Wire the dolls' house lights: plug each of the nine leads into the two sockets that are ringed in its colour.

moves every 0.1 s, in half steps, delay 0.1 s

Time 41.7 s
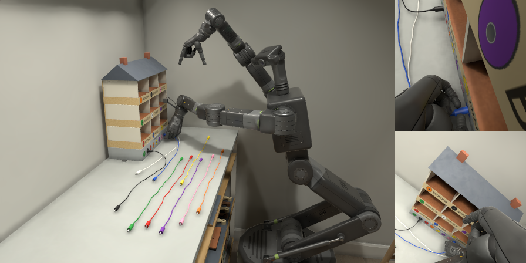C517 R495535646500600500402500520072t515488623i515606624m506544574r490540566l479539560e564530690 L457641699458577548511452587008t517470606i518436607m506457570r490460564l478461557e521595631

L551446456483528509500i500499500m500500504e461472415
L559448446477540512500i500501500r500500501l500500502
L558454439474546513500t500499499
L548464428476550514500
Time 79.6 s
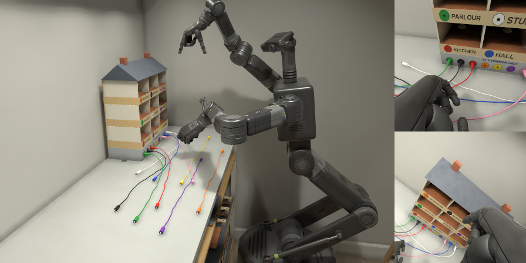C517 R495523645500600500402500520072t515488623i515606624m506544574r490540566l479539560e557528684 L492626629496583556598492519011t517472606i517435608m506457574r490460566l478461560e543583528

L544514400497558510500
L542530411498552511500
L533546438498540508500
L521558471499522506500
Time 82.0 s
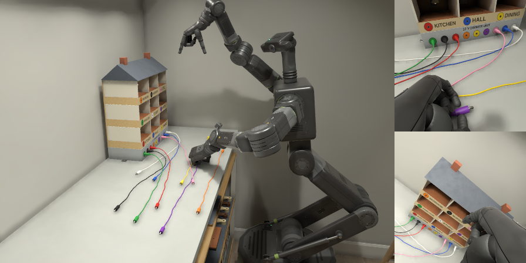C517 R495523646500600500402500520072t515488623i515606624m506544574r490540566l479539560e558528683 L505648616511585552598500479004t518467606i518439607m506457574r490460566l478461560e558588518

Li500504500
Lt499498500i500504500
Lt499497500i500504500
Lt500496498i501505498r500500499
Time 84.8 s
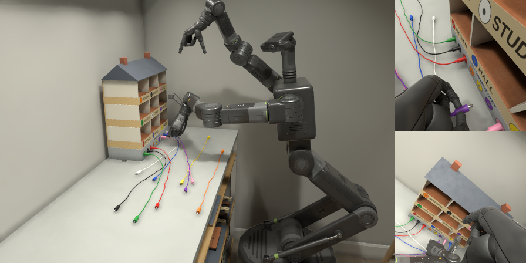C517 R495523646500600500402500520072t515488623i515606624m506544574r490540566l479539560e558528683 L462637676460583539520466592000t518463606i518443608m507455563r490457556l478458551e519590610

L473544507e513512530
L487520502
L498504499
Lt502478485i505522484l500500499
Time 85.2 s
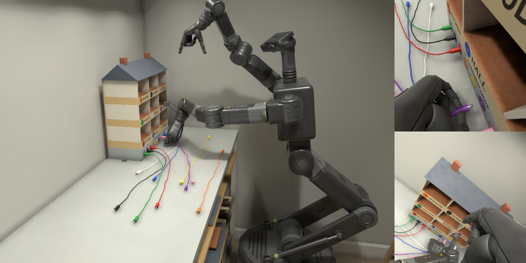C517 R495523646500600500402500520072t515488623i515606624m506544574r490540566l479539560e558528683 L459643677460583539518466592000t518463606i518443608m507455563r490457556l478458551e521592614

Lt502482488i504519487m500499498r500499498l500499498
Lt501486492i503515491
Lt501489493i502513492m500499499r500499499
L495498501500504500500t501488493i502513492m500500501l500500501
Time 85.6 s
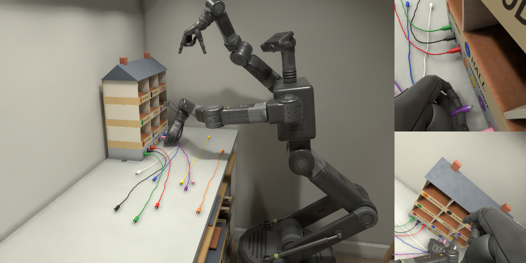C517 R495523646500600500402500520072t515488623i515606624m506544574r490540566l479539560e558528683 L459643677460583539518466592000t518464606i521443608m507454561r490456554l478457549e521592614

L485498503498508499500
L482498503r500500501
L485498505500504500500
L488498505
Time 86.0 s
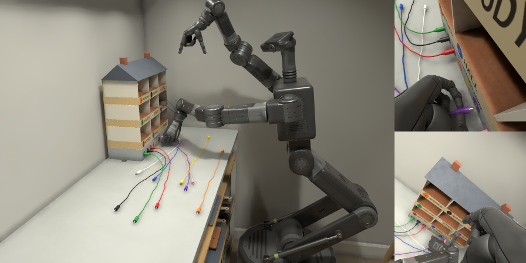C517 R495523646500600500402500520072t515488623i515606624m506544574r490540566l479539560e558528683 L455644677462583540521466592000t517464606i522444608m507454562r490456555l477457550e522592616

L489496503
L495496501
Lt505484491i500514491l501501500
Lt506482488i501517489
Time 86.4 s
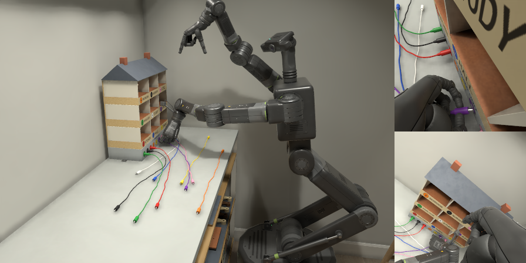C517 R496523646500600500402500520072t515488623i515606624m506544574r490540566l479539560e558528683 L454644678462583540522466591000t515464606i520444607m507454562r490456555l478458550e522591618

L497498501t507479486i502519487
Lt507477484i504521485
Lt507475482i505523483
Lt507474481i506523482
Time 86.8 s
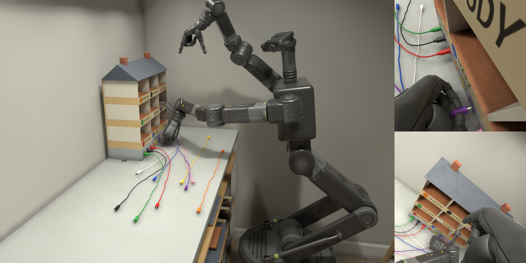C517 R496523646500600500402500520072t515488623i515606624m506544574r490540566l479539560e558528683 L454644678462583540522466591000t516463606i519444607m507454562r490456555l478458550e522591618

L505496496
L519496495
L524498495500500500500
Lt505478485i505520486
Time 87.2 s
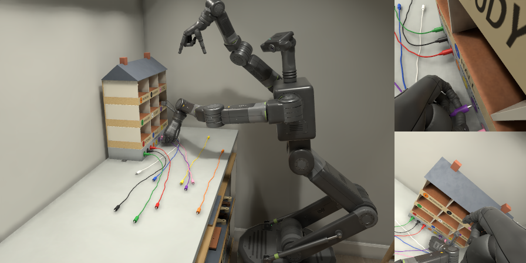C517 R495523646501600500402501520072t515488623i515606624m506544574r490540566l479539560e558528683 L457644677462583540522466591000t518463605i519444607m507454562r490456555l478458550e521592615

Lt504482488i504517489m500500499r500499499l500499499
Lt503486492i503513493r500499498
L503498499t501488493i502511494r500500499
L503498499m500500501l500500501
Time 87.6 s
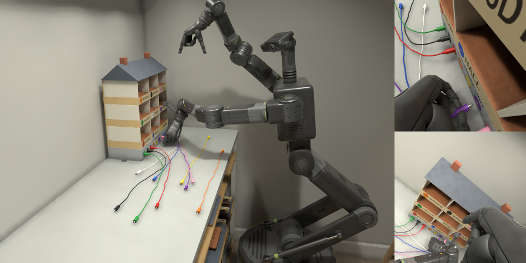C517 R495523646500600500402500520072t515488623i515606624m506544574r490540566l479539560e558528683 L457644677462583540522466591000t520463606i518443608m507454561r490456554l478457549e521592615

hold
hold
L500498500499502502500r500500501
L498502499499508502500
L493502500499508502500
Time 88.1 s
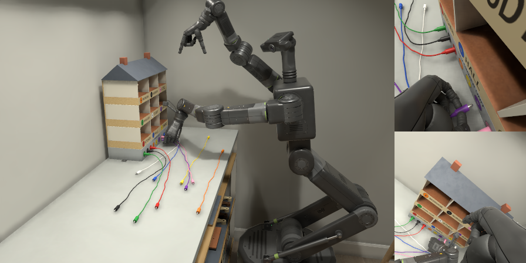C517 R495523646500600500402500520072t515488623i515606624m506544574r490540566l479539560e558528683 L457644677462583541524466591000t519464606i519443608m507454562r490456555l477457551e521592614

L490500501
L489498503
L489496503
L492496502
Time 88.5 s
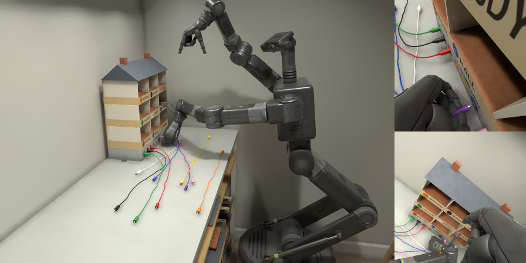C517 R495523646500600500402500520072t515488623i515606624m506544574r490540566l479539560e558528683 L454644678463583541526467591000t519464605i519443608m507454562r490456555l477457551e521592616

hold
L497498501t502485492i503515491l501501500
Lt502483490i504517489
Lt503480487i505519486
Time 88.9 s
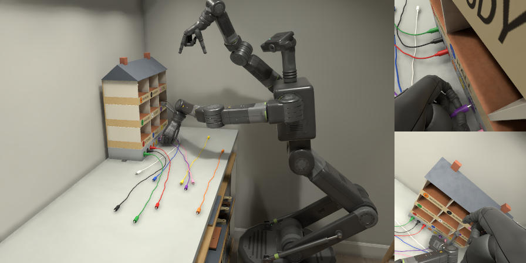C517 R496523646500600500402500520072t515488623i515606624m506544574r490540566l479539560e558528683 L454644678462583541526467591000t519463605i519443608m507454562r490456555l478458551e522592616

L500496500t503477484i505522483
L498490499500496504500t504475482i506524481
L496484500502494508500
L493484500501492510500
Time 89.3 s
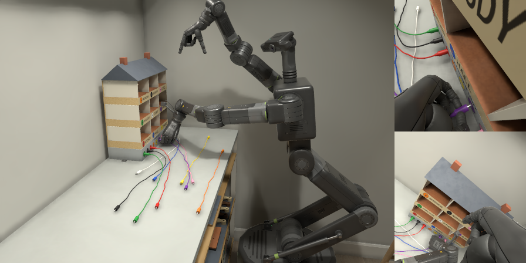C517 R495523646500600500402500520072t515488623i515606624m506544574r490540566l479539560e558528683 L454644678460582541525467591000t519463605i518443608m507454562r490456555l478458551e522592616

L487486502501490510500
L485488503
L485488503501496503500
L480488502501498503500
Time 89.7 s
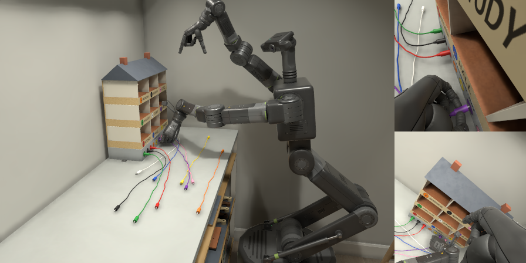C517 R496523646500600500402500520072t515488623i515606624m506544574r490540566l479539560e558528683 L453643678456581539522467592000t518462605i518443608m507454562r490456555l478458551e523592619

L482488503501498503500i506525479
hold
L486490501
Lt505475481i507527478
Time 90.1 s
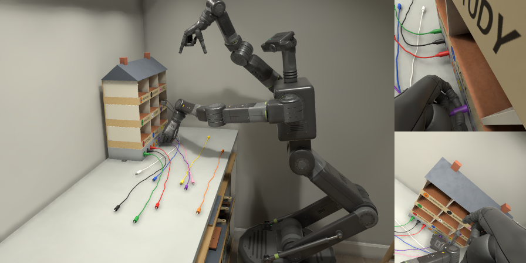C517 R496523645500600500402500520072t515488623i515606624m506544574r490540566l479539560e558528683 L452643678455581539520467592000t517462605i518442609m507454562r490456555l478458551e523592620

hold
hold
L493494500t505478485i506524482m500501502r500501501l500500501
L503496499t504490494i503512491m500502506r500502504l501502503
L505498499500500500500t502504501i500498498m500501507r500503507l501502504
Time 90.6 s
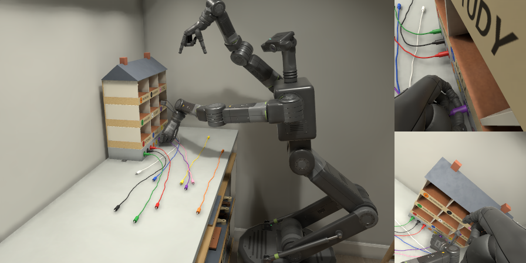C517 R496523646500600500402500520072t515488623i515606624m506544574r490540566l479539560e558528683 L452643678455580539521467592000t516462605i518442609m507455563r490457556l478459551e523592619

Lt501509503i498493499m500502508r500502508l501502507
L509484496t500511504i498492500m500500506
L521468487t500508501i498494500m500500504r500501503e486482469
L542450487495510501500t500502499i500499500r500500502l500500502
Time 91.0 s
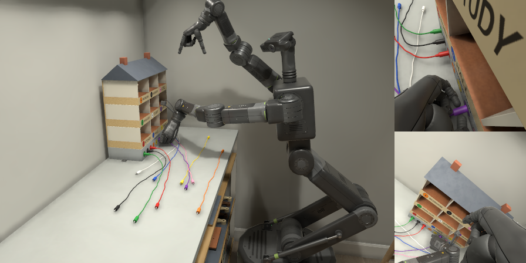C517 R495523646501600500402501520072t515488623i515606624m506544574r490540566l479539560e558528683 L453642678455580539520467592011t517471608i518435608m507457573r490460565l479461558e521591616

L565440498488524505500
L584442514483538506500
L591446522481548510500t500499500
L590460524482556511500e490472462
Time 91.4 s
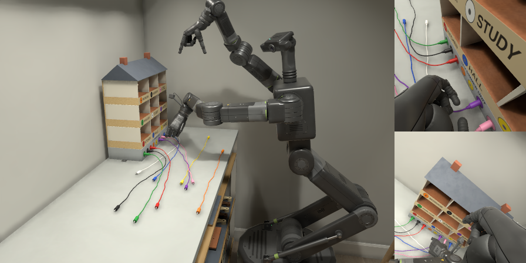C517 R495523646500600500402500520072t515488623i515606624m506544574r490540566l479539560e558528683 L468630679460582540542477588011t517472607i518435608m507457574r490460566l479461560e518586607

L583472520487560511500
L573486514491560508500
L567494511494560506500
L565498512496560507500e495494449
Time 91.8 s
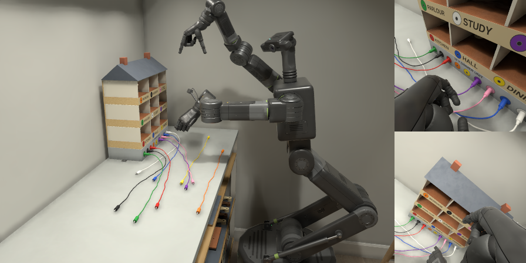C517 R495523646500600500402500520072t515488623i515606624m506544574r490540566l479539560e558528683 L484626682473583548575487565011t517471607i518435608m507457574r490460566l479461560e517583598

L565498512498560508500e496492451
L562498513498560508500e497492452
L562500513498560508500e499498453
L562498513498562508500e501498454
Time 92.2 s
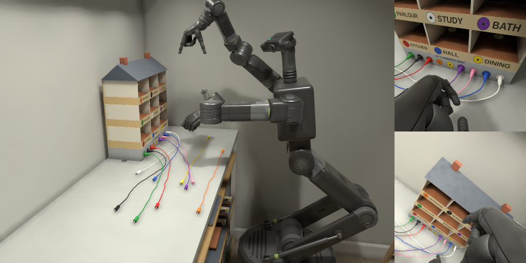C517 R495523646500600500402500520072t515488623i515606624m506544574r490540566l479539560e558528683 L496627685490583554596493529011t517471607i518435608m507457574r490460566l479461560e516581589

L564502514498562508500e501498462
L563514515498560508500e502504469
L561530519498558508500e501514478
L549546519497546505500e502526489
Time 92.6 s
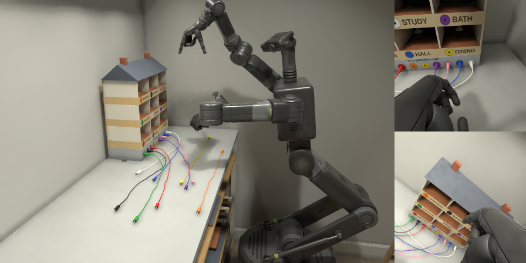C517 R495523646500600500402500520072t515488623i515606624m506544574r490540566l479539560e558528683 L509630688508584553599499488011t517471607i518435608m507457574r490460566l479461560e516582582

L531558518498528503500e502536501
L518548513e502530508
L508526507502504501500
hold
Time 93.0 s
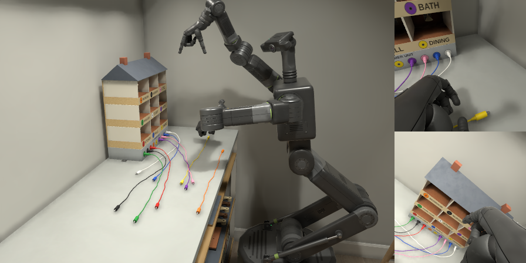C517 R495523646500600500402500520072t515488623i515606624m506544574r490540566l479539560e558528683 L514639690513585551597500475011t517471607i518435608m507457574r490460566l479461560e517587583

L500498500
hold
L503500506500498500500
L510510527498496499500
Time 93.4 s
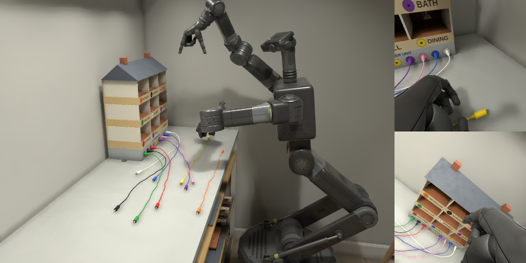C517 R495523645500600500402500520072t515488623i515606624m506544574r490540566l479539560e558528683 L514639691513585552597501475011t517471607i518435608m507457574r490460566l479461560e517588583

L514522543498494499500
L515530546498494499500
L512532535500494500500e505524540
L508530518e503518523
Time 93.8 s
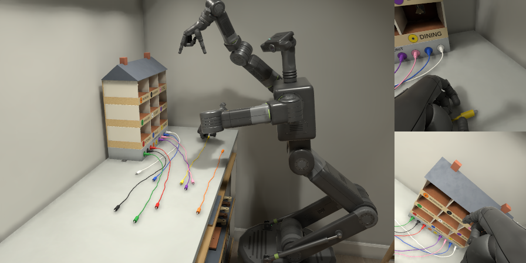C517 R495523646500600500402500520072t515488623i515606624m506544574r490540566l479539560e558528683 L516645699511585552598500479011t517471607i518435608m507457574r490460566l479461560e517593592

L503524506
L502514501
L503504499
hold
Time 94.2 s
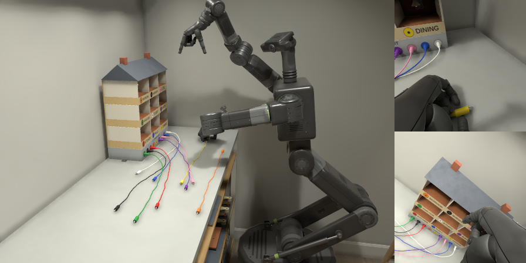C517 R495523646500600500402500520072t515488623i515606624m506544574r490540566l479539560e558528683 L516648699511585552598500479010t518471606i518435608m507457574r490460566l479461560e517594593

hold
hold
hold
Lt500498500i500503500
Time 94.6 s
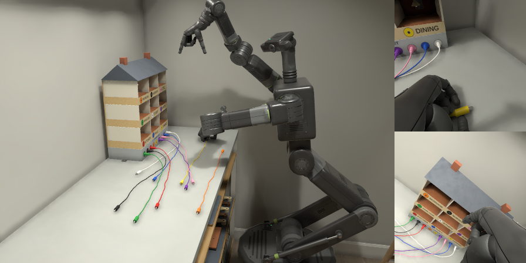C517 R495523646500600500402500520072t515488623i515606624m506544574r490540566l479539560e558528683 L516648699511585552598500479010t518471606i518435608m507457574r490460566l479461560e517595593

Lt499496500i500505500
hold
Lt500497500i501505500
Li501505500
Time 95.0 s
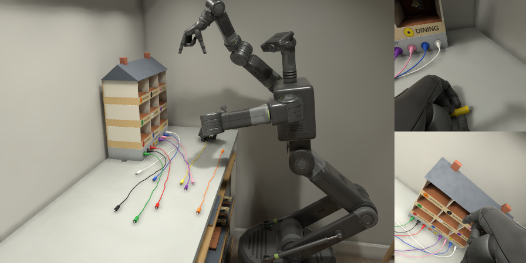C517 R495523646500600500402500520072t515488623i515606624m506544574r490540566l479539560e558528683 L516648699511585552598500479004t518467606i518440608m507457574r490460566l479461560e517595593

Lt500498500
Li499500500
Lt501490495i502510495m500500499r500500498l500500498
Lt502480488i504519487m500500497r500500497l501500497
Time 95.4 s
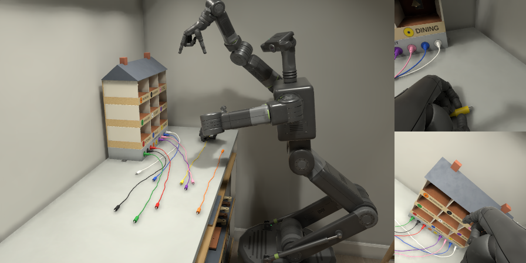C517 R495523646500600500402500520072t515488623i515606624m506544574r490540566l479539560e558528683 L516648699511585552598500479000t518465606i520443607m507457573r490460565l479461559e517595593

Lt503474482i505524481r500500497
L502496501i505524481m500500497r500500497l501499497
L502480501m500500497r500500497
L500460500m500500497r500500497l500500498
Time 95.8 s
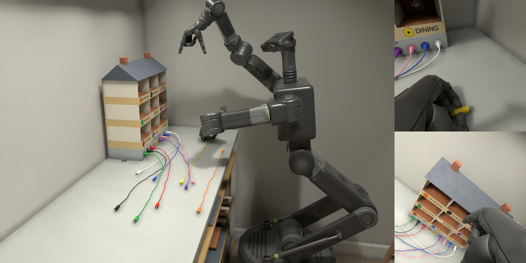C517 R495523646500600500402500520072t515488623i515606624m506544574r490540566l479539560e558528683 L516647699511585552598500479000t518464606i519443608m507457570r490460562l479460556e517594593

L495434497500496500500t503479485i505522484m500500497r500500497l500500498e494458494
L487420490501490498500t502483489i504518488m500500497l500500498e494448494
L463416476499472497500t501487492i503515491m500500497r500499497l500499498
L440424461498456496500t501489493i503513492m500500497l500499498
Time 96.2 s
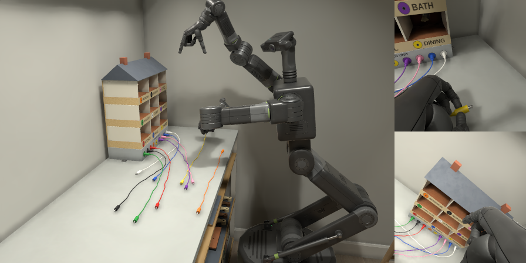C517 R495523646500600500402500520072t515488623i515606624m506544574r490540566l479539560e558528683 L513633697507585553599499488000t518464606i519444608m507456566r490459559l479460553e516585592

L424436452498444496500m500500497r500499498l500499498
L421448450500440496500m500499498r499499498e499470497
L422464451500440496500t502485492i503515491l500499499e500478504
L420474451500440496500t502483490i504517489r499499499e500484507
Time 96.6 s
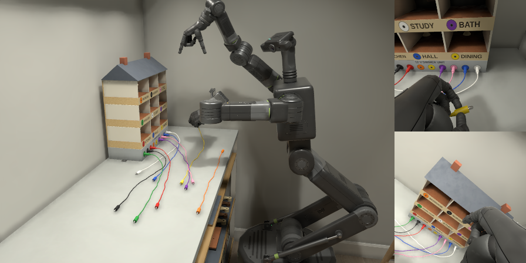C517 R495523646500600500402500520072t515488623i515606624m506544574r490540566l479539560e558528683 L494622686487585551595495532000t518464606i519444608m507456563r490458556l478459551e516579591

L422488451500440496500t503480487i505519486m500499500r500498499e500496512
L422498451499440497500t502481488i504518487e501502514
L426508453500442496500t501485491i503515490m500499499r500499499l500499499e501508519
L431516456502442497500t501488494i502512493e502512524
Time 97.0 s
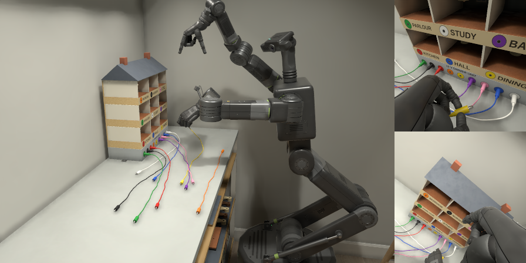C517 R495523646500600500402500520072t515488623i515606624m506544574r490540566l479539560e558528683 L480622677473585544577492563000t518464606i519444608m507455562r490457555l478458550e516579593

L438522460503440495500e503518527
L446528462503440495500t502488493i501512492l500501501e504520537
L454532467504442493500m500500501r500500501
L460538470507444492500
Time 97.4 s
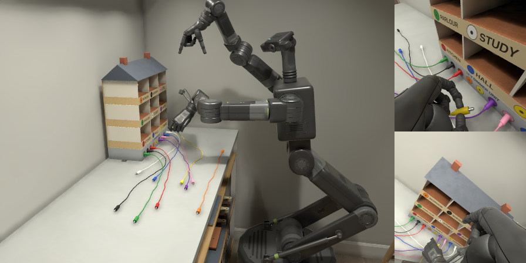C517 R495523646500600500402500520072t515488623i515606624m506544574r490540566l479539560e558528683 L466629667460586531541486590000t518465606i519444608m507454562r490457555l477458551e517583600

L460552477506450494500
L455562486505460496500
L458562497502478497500t502486492i503513492l501500500
L467552502t502483490i503515490
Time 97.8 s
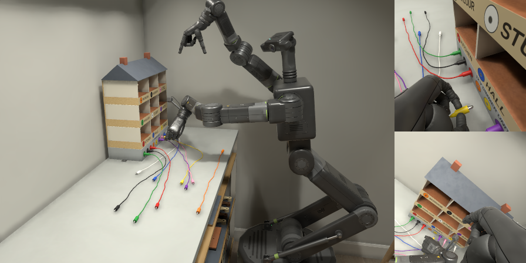C517 R495523646500600500402500520072t515488623i515606624m506544574r490540566l479539560e558528683 L458639665456587524519483597000t518465606i519444608m507454563r490457556l478458551e519590609

L485528503t503481488i504517488
L496508502501500503500t504478486i505519486
Lt503479486i504519486
Lt502483490i503515490m500500499r500499499l500499499
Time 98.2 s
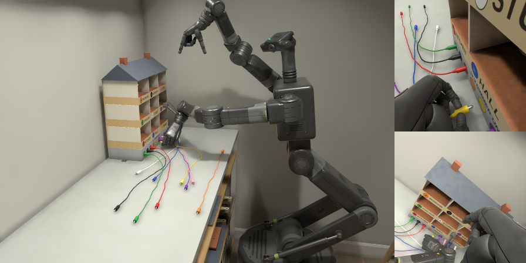C517 R495523646500600500402500520072t515488623i515606624m506544574r490540566l479539560e558528683 L456643665456586524518482597000t518464606i519444608m507454563r490457556l478458551e520592611

Lt502488493i503512493
L497500501499504497500r500500499
L487502502498508496500
L482502503498508496500
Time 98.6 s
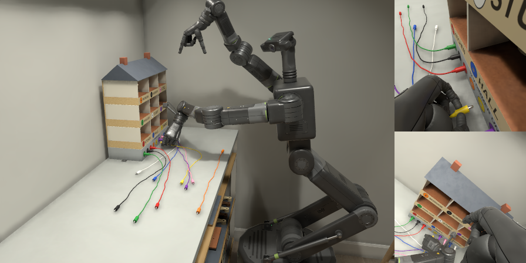C517 R495523646500600500402500520072t515488623i515606624m506544574r490540566l479539560e558528683 L455644665458587525521483596000t518465606i519444608m507454562r490456555l478457550e520592611

L484500504
L488498505
L489498503
L492496502
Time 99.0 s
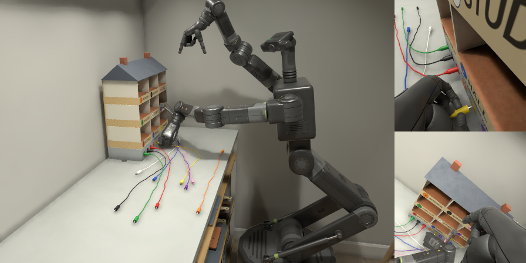C517 R495523646500600500402500520072t515488623i515606624m506544574r490540566l479539560e558528683 L451644666459588525522483596000t518465606i519444608m507454562r490456555l478457550e521592614

hold
Lt502485492i503514491m500501501r500500501l501501501
Lt503482489i504516488
Lt503480487i504519486
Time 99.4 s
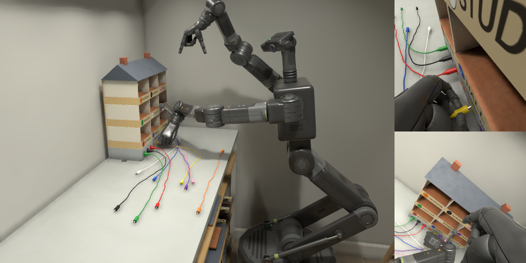C517 R495523646500600500402500520072t515488623i515606624m506544574r490540566l479539560e558528683 L451644666459588525522483596000t518464606i519444608m507455562r490457556l478458551e521592615

Lt504476484i505522483
L496492500501498505500t504474481i506524480
L495486501502494508500
L492486502503492511500
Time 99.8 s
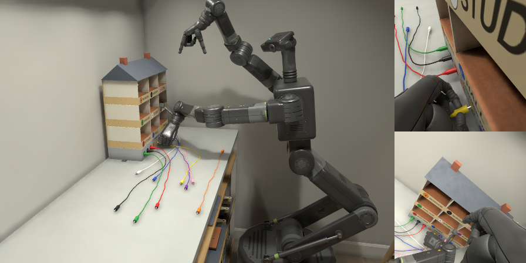C517 R495523646500600500402500520072t515488623i515606624m506544574r490540566l479539560e558528683 L451644666457587525521483596000t517464606i519444608m507455563r490457556l478458551e521592615

L488486505501492510500
L488490505500494507500
L485490505
L484490504501498503500
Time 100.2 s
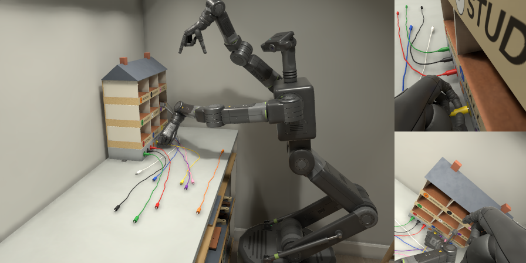C517 R496523646500600500402500520072t515488623i515606624m506544574r490540566l479539560e558528683 L449643667452585523518483597000t516463606i518443608m507455563r490457556l478458551e522592617

L484490504
hold
hold
hold
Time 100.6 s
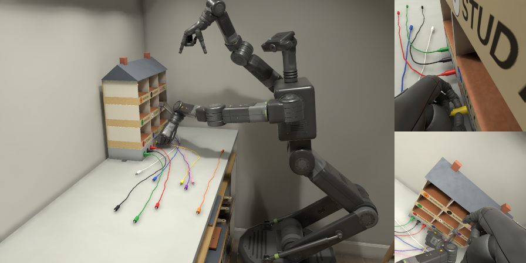C517 R496523645500600500402500520072t515488623i515606624m506544574r490540566l479539560e558528683 L449643667452585523517483597000t514463605i518443609m507455563r490457556l478458551e523592619

Lt507477484i506525480
L496494500500500500500t503488493i503514492
L503496499t500501500i500501500e497492494
L504498500i500499500
L505496499t500502500i500498500
